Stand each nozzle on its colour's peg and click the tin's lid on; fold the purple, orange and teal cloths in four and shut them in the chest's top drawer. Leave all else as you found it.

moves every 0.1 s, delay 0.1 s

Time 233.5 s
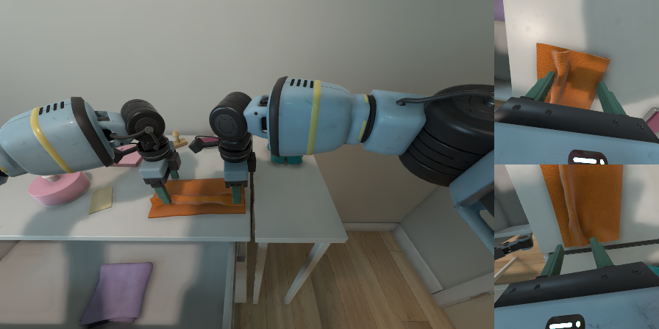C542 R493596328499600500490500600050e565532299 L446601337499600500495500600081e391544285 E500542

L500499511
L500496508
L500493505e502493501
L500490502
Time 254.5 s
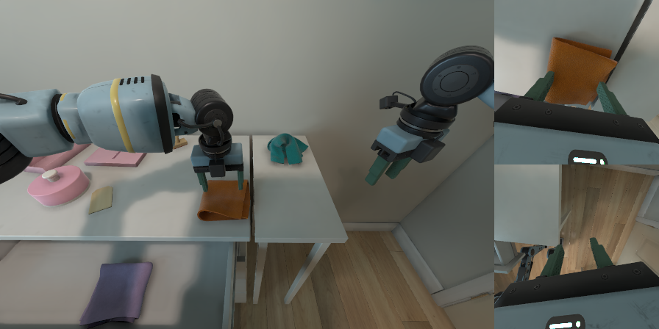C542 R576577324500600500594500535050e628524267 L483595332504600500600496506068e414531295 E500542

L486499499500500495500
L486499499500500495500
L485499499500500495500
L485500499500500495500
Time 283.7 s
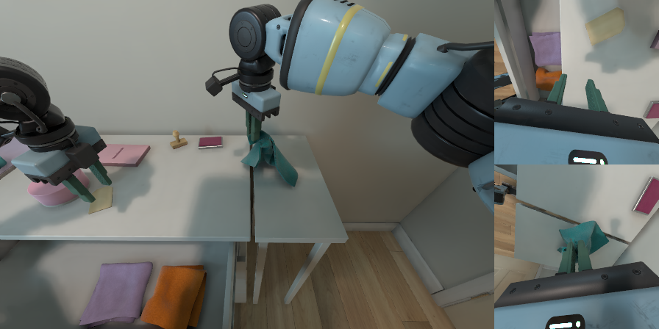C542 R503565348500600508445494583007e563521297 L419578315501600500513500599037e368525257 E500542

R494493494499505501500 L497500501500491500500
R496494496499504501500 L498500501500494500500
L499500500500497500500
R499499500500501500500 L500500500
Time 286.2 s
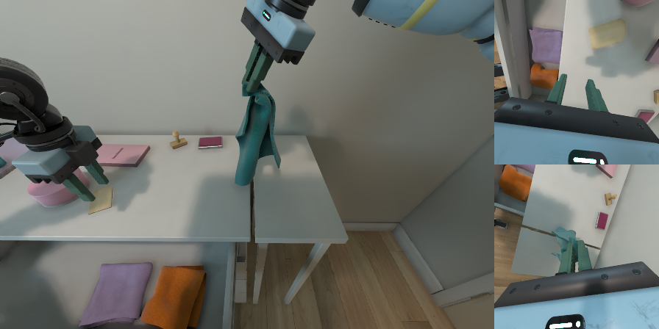C542 R501525344460589520450460577007e579509290 L418578315501600499503501600037e368525257 E500542

R500456496501496506500
R499490500
hold
R500501501
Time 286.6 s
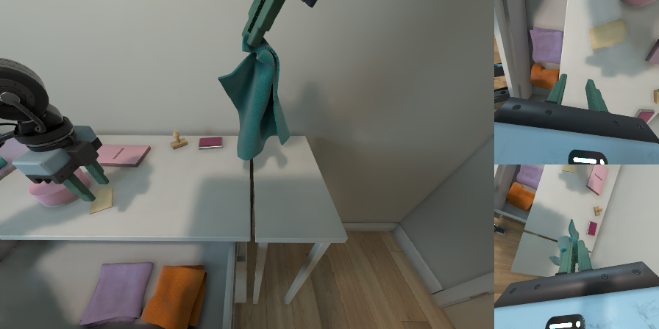C542 R501515344454587519450457575007e577506289 L418579315501600500503500600037e368525257 E500542

hold
hold
hold
hold
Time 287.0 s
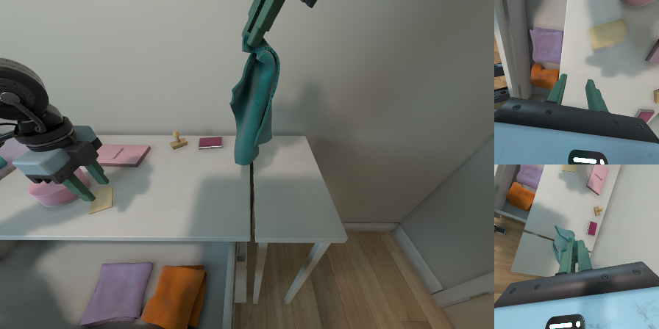C542 R501515344454587519450457575007e577506290 L418578315501600500503500600037e368525257 E500542

hold
hold
hold
hold
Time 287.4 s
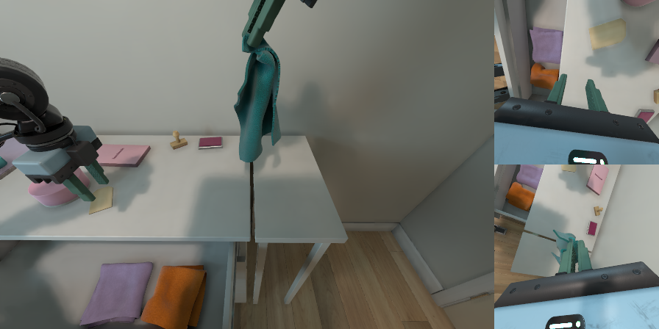C542 R501515344454587519450457575007e577506290 L418578315501600500503500600037e368525257 E500542

hold
hold
hold
hold
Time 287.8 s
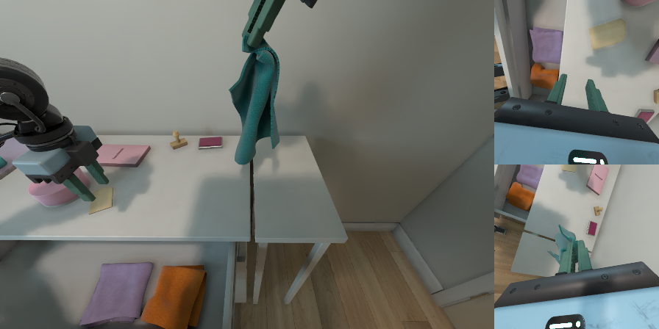C542 R501515344454587519450457575007e577506290 L418578315501600500503500600037e368525257 E500542

hold
hold
hold
hold
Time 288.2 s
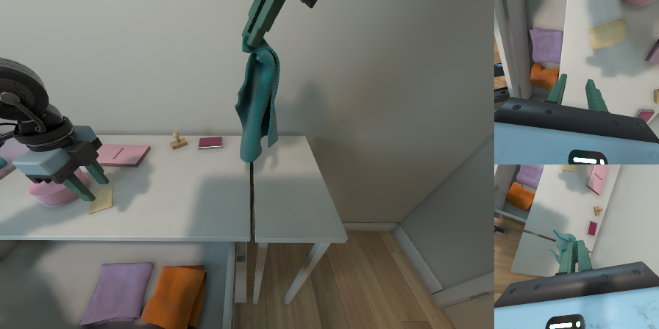C542 R501515344454587519450457575007e577506290 L418578315501600500503500600037e368525257 E500542

hold
hold
hold
hold
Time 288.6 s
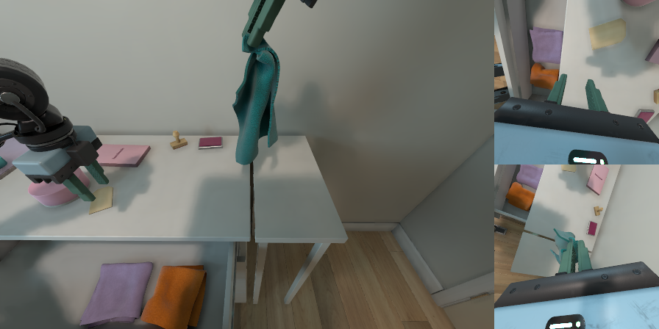C542 R501515344454587519450457575007e577506290 L418578315501600500503500600037e368525257 E500542

hold
hold
hold
hold
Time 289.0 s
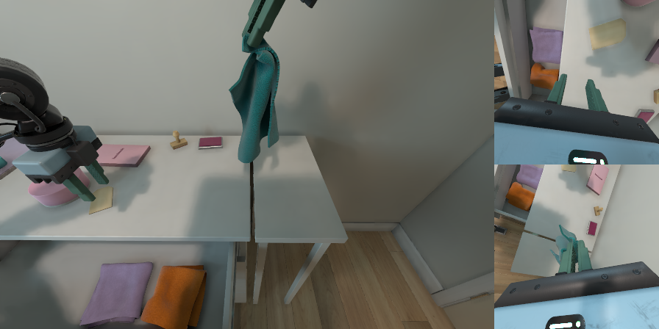C542 R501515344454587519450457575007e577506290 L418578315501600500503500600037e368525257 E500542

hold
hold
hold
hold
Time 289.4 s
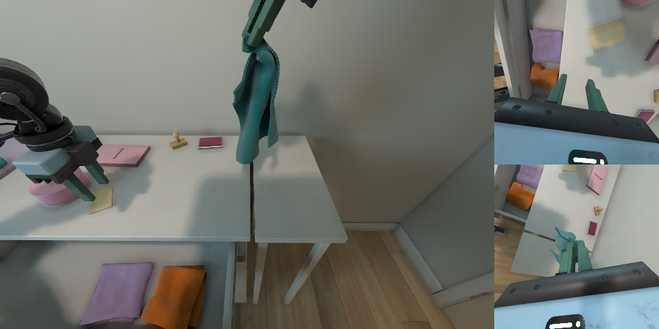C542 R501515344454587519450457575007e577506290 L418578315501600500503500600037e368525257 E500542

hold
hold
hold
hold
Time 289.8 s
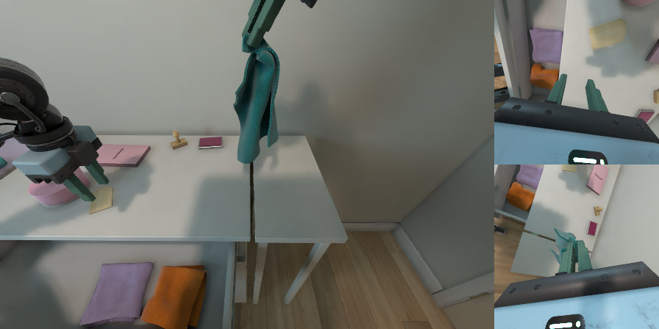C542 R501515344454587519450457575007e577506290 L418578315501600500503500600037e368525257 E500542

hold
hold
hold
hold
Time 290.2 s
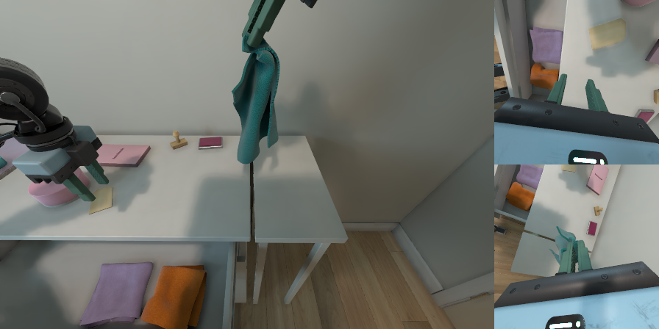C542 R501515344454587519450457575007e577506290 L418578315501600500503500600037e368525257 E500542

hold
hold
hold
hold
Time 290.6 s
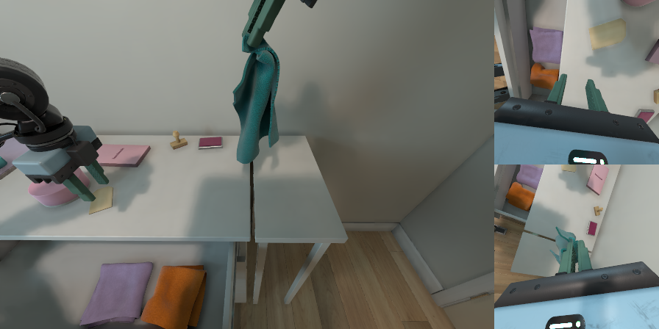C542 R501515344454587519450457575007e577506290 L418578315501600500503500600037e368525257 E500542

hold
hold
hold
hold
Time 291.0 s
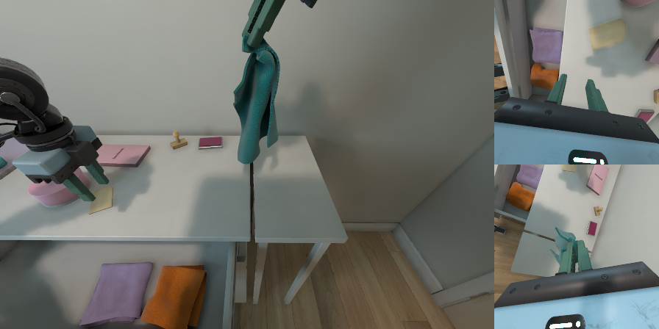C542 R501515344454587519450457575007e577506290 L418578315501600500503500600037e368525257 E500542

hold
hold
hold
hold
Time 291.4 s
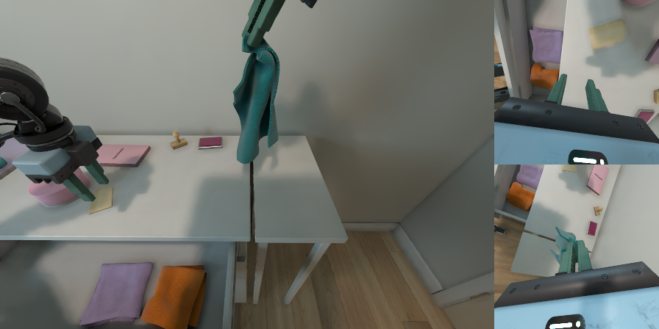C542 R501515344454587519450457575007e577506290 L418578315501600500503500600037e368525257 E500542

hold
hold
hold
hold
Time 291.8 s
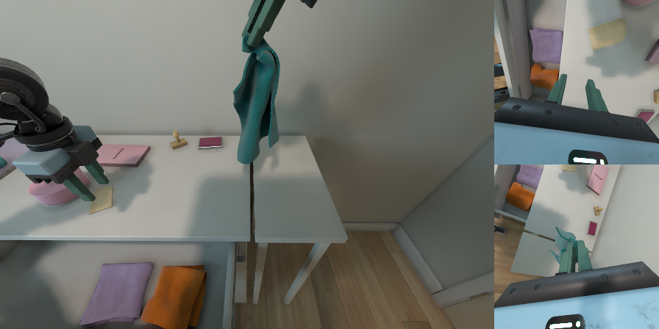C542 R501515344454587519450457575007e577506290 L418578315501600500503500600037e368525257 E500542

hold
hold
hold
hold
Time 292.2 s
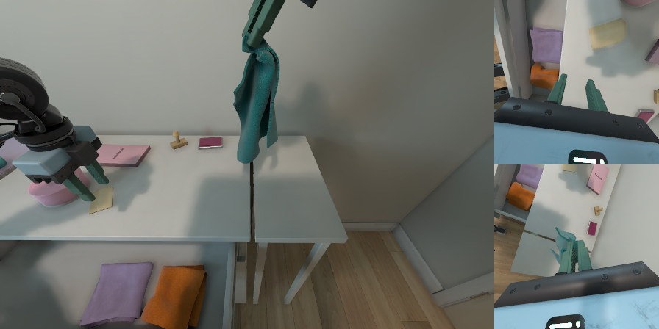C542 R501515344454587519450457575007e577506290 L418578315501600500503500600037e368525257 E500542

hold
hold
hold
hold
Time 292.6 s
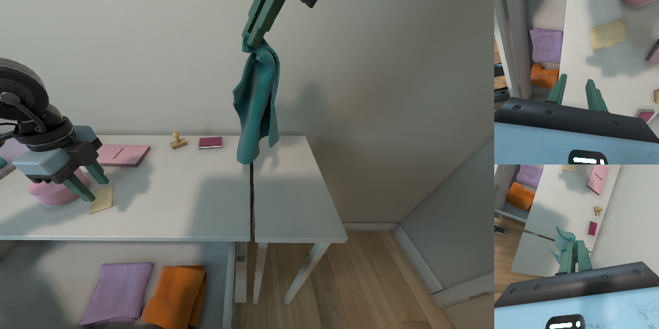C542 R501515344454587519450457575007e577506290 L418578315501600500503500600037e368525257 E500542

hold
hold
hold
hold
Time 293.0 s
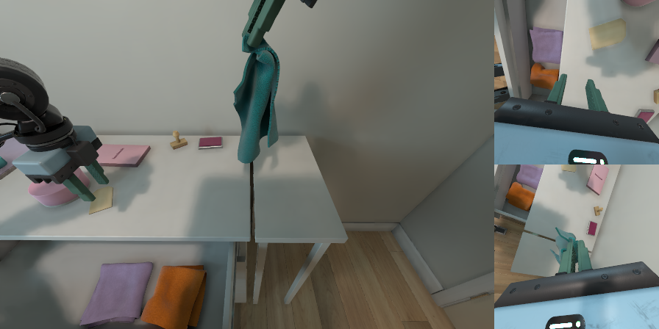C542 R501515344454587519450457575007e577506290 L418578315501600500503500600037e368525257 E500542

hold
hold
hold
hold
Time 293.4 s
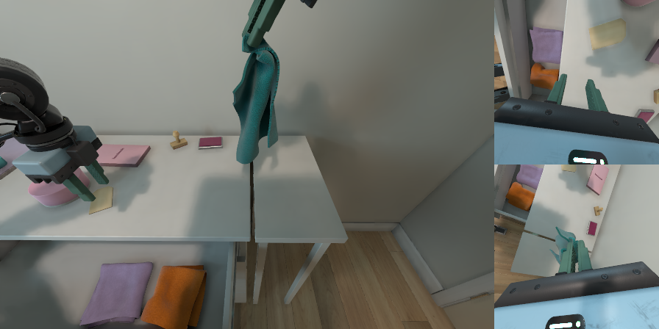C542 R501515344454587519450457575007e577506290 L418578315501600500503500600037e368525257 E500542

hold
hold
hold
hold
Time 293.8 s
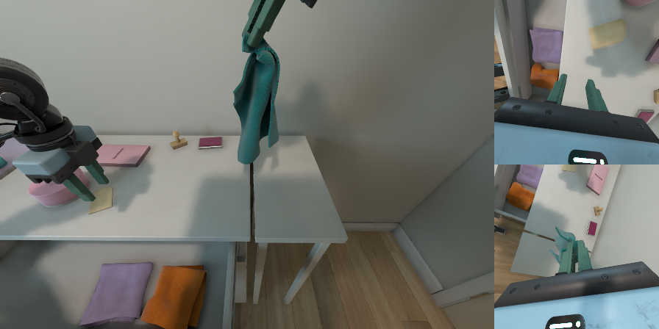C542 R501515344454587519450457575007e577506290 L418578315501600500503500600037e368525257 E500542

hold
hold
hold
hold
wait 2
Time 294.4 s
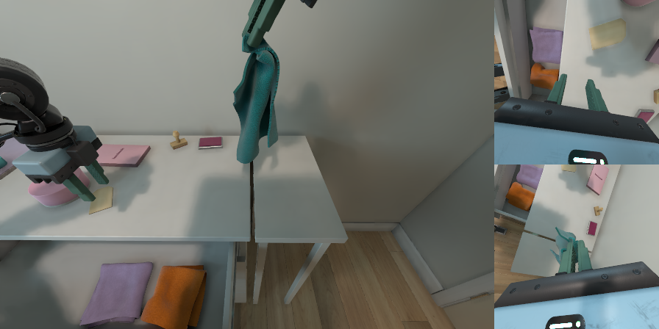C542 R501515344454587519450457575007e577506290 L418578315501600500503500600037e368525257 E500542

hold
hold
L507495500502498498503
L514489500505496496500
L521483500508493493500
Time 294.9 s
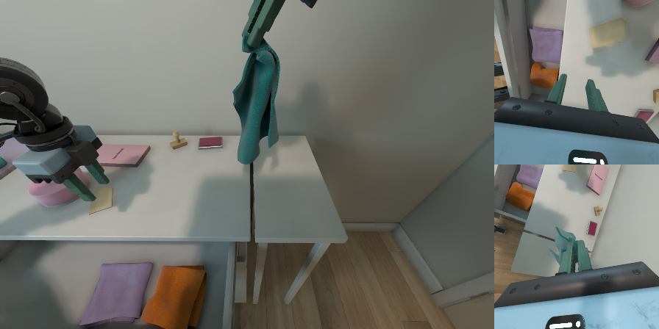C542 R501515344454587519450457575007e577506290 L420577315503600502501498600040e368525257 E500542

L527479501509491490500e497502496
L529476501510491489500
L529477501510491490500
L528476501510491490500
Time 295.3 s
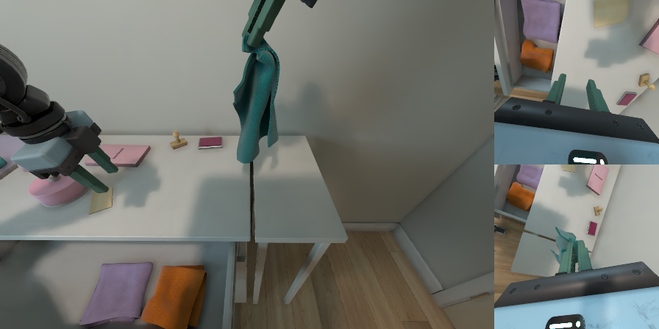C542 R501515344454587519450457575007e577506290 L432568316515598517488485598040e368524255 E500542

L529476501510492489500
L528476501510491489500e501502502
L528477501509491490500e502500504
L528477501509491490500e503494503
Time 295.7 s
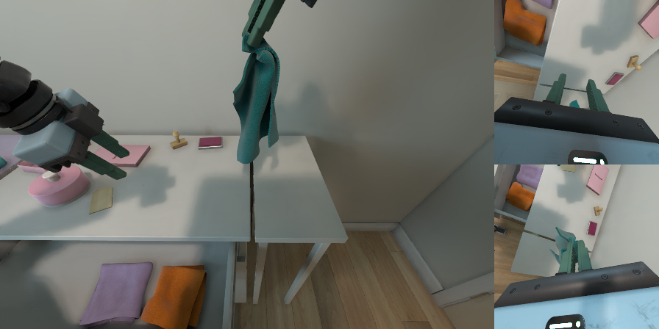C542 R501514344454587519450457575007e577506290 L444558316525591533471474592040e368523256 E500542

L528475501510492490500e504492503
L528476500510492490500e505497507
L528477501510491489500e507497509
L528478503510491489500
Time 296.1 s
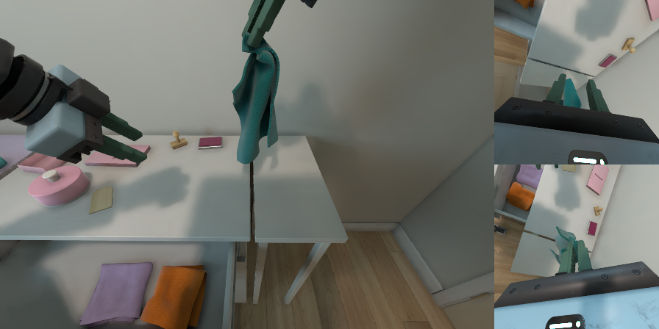C542 R501515344454587519450457575007e577506290 L456547316532581549456467583040e371521259 E500542

L529479505510491490500
L530480506510491490500
L530482507510491489500
L529484508510491489500
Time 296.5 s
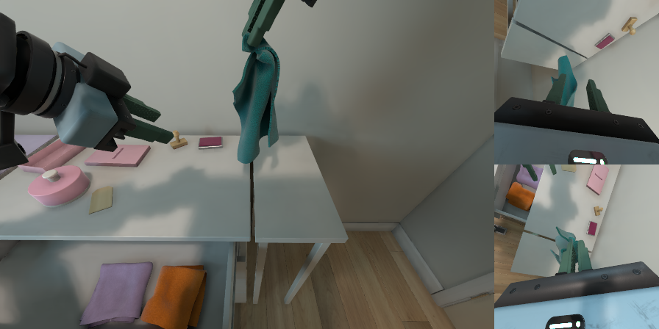C542 R501514344454587519450457575007e577506290 L468539319535567565440463571040e377516265 E500542

L529484508510491489500
L529483508510491490500e524487518
L529483508509492490500e527486517
L526485507509492491500
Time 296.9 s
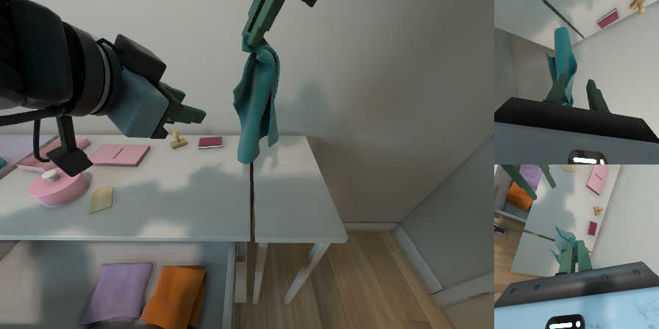C542 R501514344454587519450457575007e577506290 L481531322535551579426464556040e387511273 E500542

L522488506508493492500
L517490504506495493500
L511493503504496495500
L505497501
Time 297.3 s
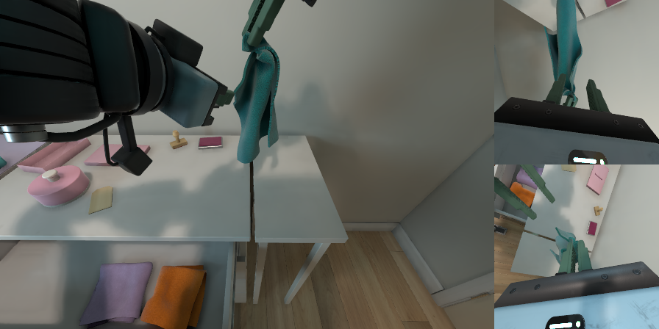C542 R501514344454587519450457575007e577506290 L489527325532540586418467546040e394509277 E500542

hold
L500500500
hold
L500500501
L502502504499500501500
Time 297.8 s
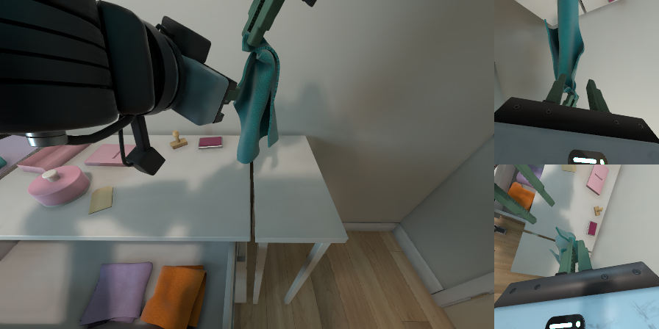C542 R501514344454587519450457575007e577506290 L490526325531537587416468544040e396509278 E500542

L503505509497499502500
L505507513495498503500
L506509516494498503500e513497506
L507509518494497503500
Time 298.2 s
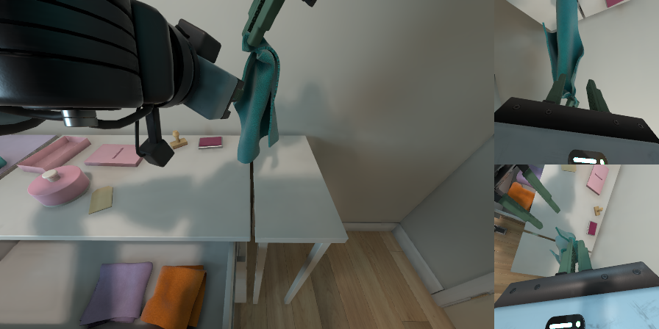C542 R501514344454587519450457575007e577506290 L492529330528544585416467544040e400508281 E500542

L507509518494497503500
L506509515494498503500
L505507513495498503500
L504505510496499502500
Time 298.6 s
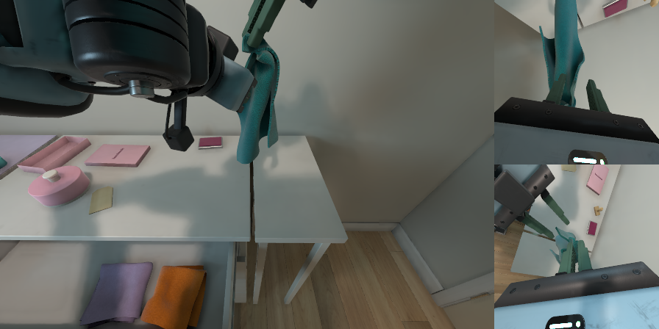C542 R501515344454587519450457575007e577506290 L495533337522552582416467544040e406509284 E500542

L503504507497499501500
L501502504
hold
hold
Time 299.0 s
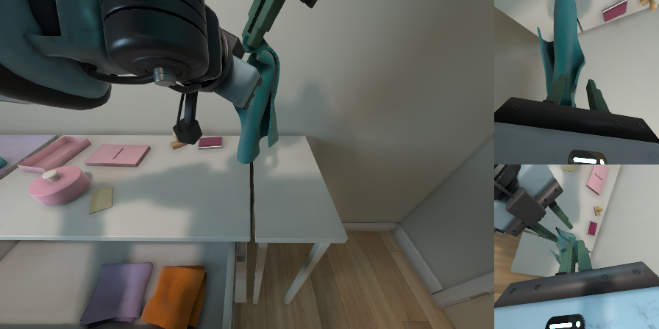C542 R501515344454587519450457575007e577506290 L495534339521555581416468544040e408509285 E500542

L500499499500500500460
hold
L500500500
hold
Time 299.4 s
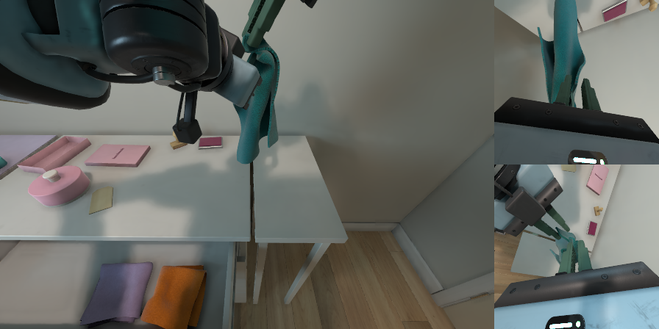C542 R501515344454587519450457575007e577506290 L495533339521555581416468544006e408509285 E500542

hold
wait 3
L499500500500501501500
L496501500
L494501499499501501500
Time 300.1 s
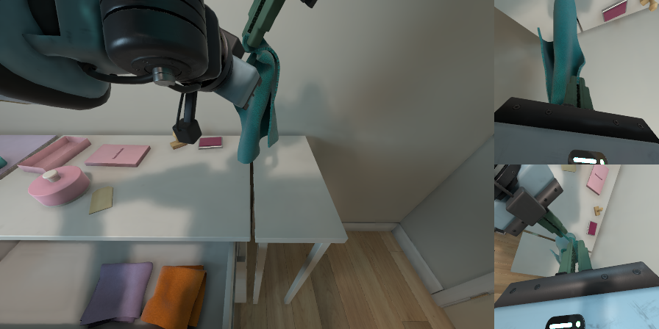C542 R501515344454587519450457575007e577506290 L495534339521555581417467545003e407509285 E500542

L494502499498501501500
L495501499498502501500
L495501500499502501500
L494501500499501501500
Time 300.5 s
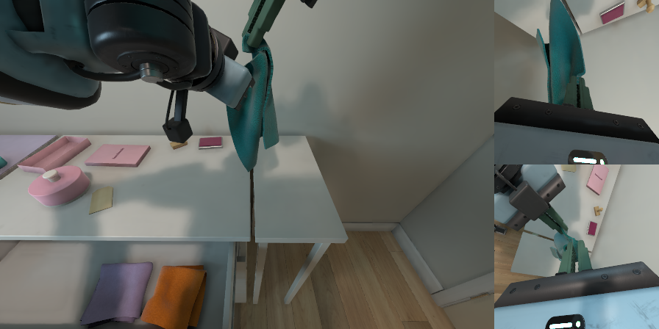C542 R501515344454587519450457575007e577506290 L493534339522557579418467547003e405510284 E500542

L494502499499501502500
L495502499499502502500
L495501500498502501500
L494501500498502501500
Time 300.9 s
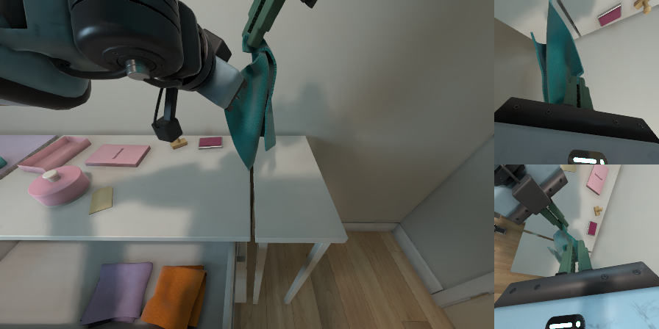C542 R501515344454587519450457575007e577506290 L491535339523558578420466549003e403510283 E500542

L494501500e494499496
L495502499499501501500e495498496
L495502499498502502500
L494502500
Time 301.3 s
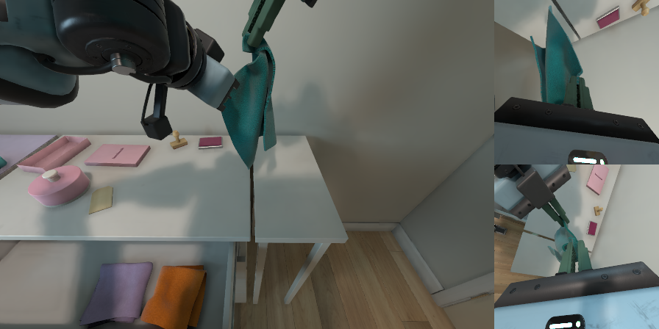C542 R501514344454587519450457575007e577506290 L488535338524561576421466551003e400510281 E500542

L494501500499501501500
L494501499499502501500
L494501499498502502500
L494502500
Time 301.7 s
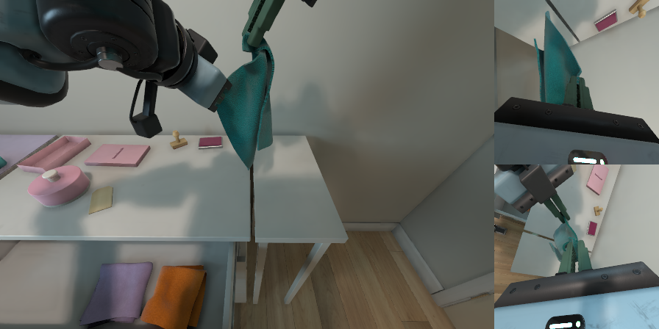C542 R501514344454587519450457575007e577506290 L485536338524563574423466554003e398511280 E500542

L495502500499501501500
L495502499499502501500
L494501499498502501500
L494501500498502501500
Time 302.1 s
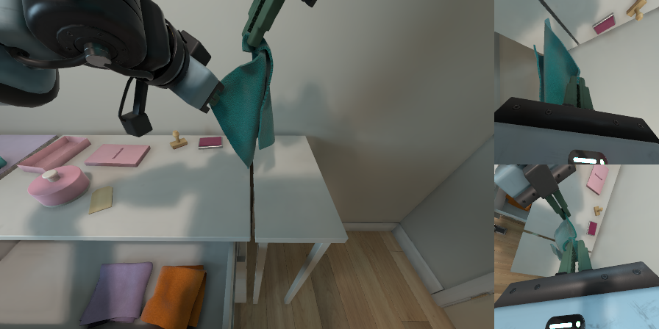C542 R501514344454587519450457575007e577506290 L483537338525565572425465556003e396512279 E500542

L494501500499502502500
L495501500499501502500
L495502499499501501500
L494502499499502501500
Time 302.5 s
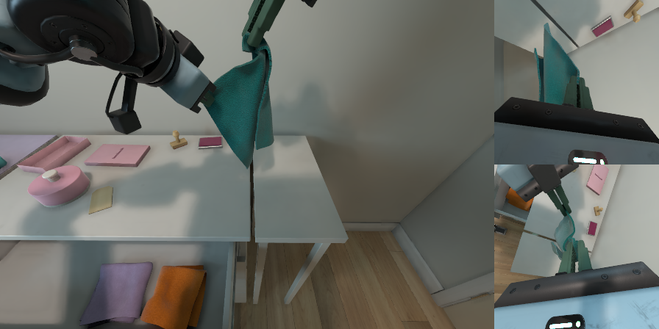C542 R501514344454587519450457575007e577506290 L481537338524567571427465558003e394512279 E500542

L494502499498502501500
L494501500498501501500
L495501500499501502500
L495501500499502502500
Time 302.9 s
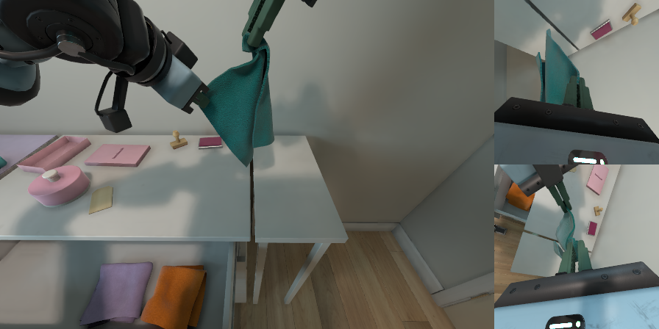C542 R501514344454587519450457575007e577506290 L478538338525568569428465561003e392513278 E500542

L496501500
hold
hold
hold
